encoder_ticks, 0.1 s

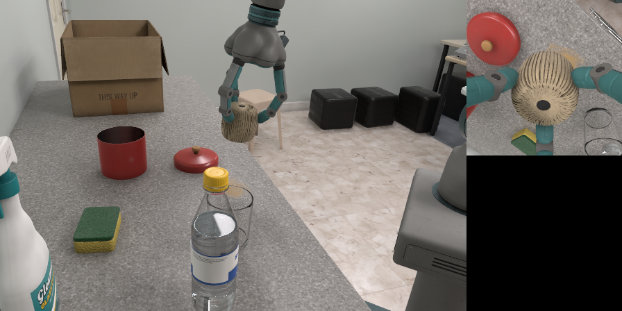R joints -32 -2 10 99 -2 64 -110, 504 210 170, 16 7 -98, -79 61 -9, 65, tips 0 -41 179, 37 21 179, -37 22 179. Camera 152 920 448, 41 -80 -44, -88 -47 4
1686,2024,2163,3170,2027,2771,797,65,0,-41,179,37,21,179,-37,22,179

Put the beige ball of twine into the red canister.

1697,2110,2149,3071,2028,2790,784,50,0,-31,176,23,14,174,-24,14,173
